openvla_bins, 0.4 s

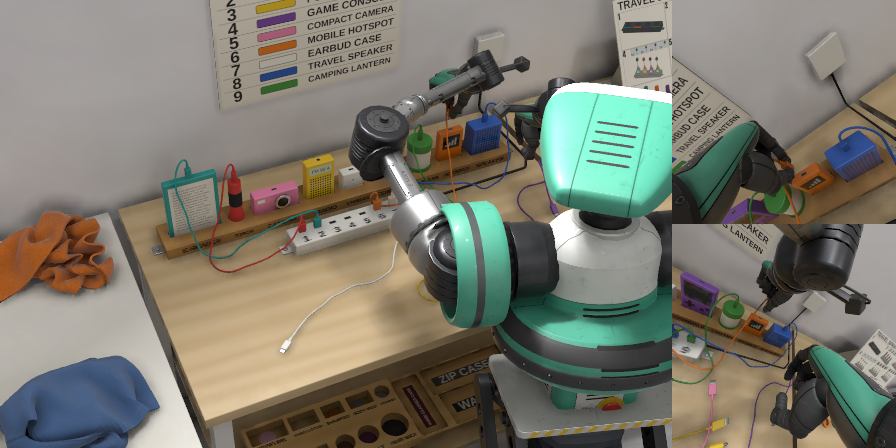R 376 -148 1871, 0 74 68, -10 -67 73, 10, tips 18 29 106, 17 65 108, 6 44 74, -10 40 66, -21 39 59. L 250 -247 2014, -6 66 75, 40 71 -58, 0, tips 14 -36 124, 16 -55 126, 6 -44 67, -10 -41 60, -22 -40 55. Base. Camera 1324, 1 -74 -67

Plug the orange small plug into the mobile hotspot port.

128 128 128 128 128 128 27 128 128 128 128 128 128 128 128 128 128 128 128 128 128 128 129 138 137 130 123 119 0 128 128 128 128 128 128 128 128 128 128 128 128 128 128 128 128 128 128
